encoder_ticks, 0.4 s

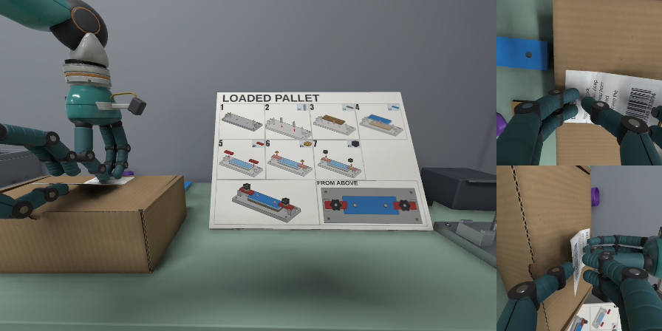R joints 124 -14 -98 68 -126 85 -61, 452 262 989, 87 0 -49, 49 0 87, 9, tips 0 -14 146, 12 12 146, -12 12 146. L joints 115 62 -111 83 -65 70 -145, 541 261 971, 0 -1 -100, -100 0 0, 2, tips 0 11 145, 12 -8 146, -12 -9 146. Torso joints 470. Base. Head 0 14. Camera 200 0 1071, 97 0 -25, 0 -100 0
3464,1888,931,2826,614,3016,1349,9,0,-14,146,12,12,146,-12,12,146,3355,2755,789,2994,1314,2847,401,2,0,11,145,12,-8,146,-12,-9,146,470,0,0,2048,2049,2211

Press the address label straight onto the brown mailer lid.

3474,1905,977,2844,660,3025,1324,15,0,-18,145,12,14,146,-12,15,147,3347,2756,786,2999,1312,2836,402,6,0,10,146,12,-13,149,-12,-12,149,469,0,0,2048,2050,2211
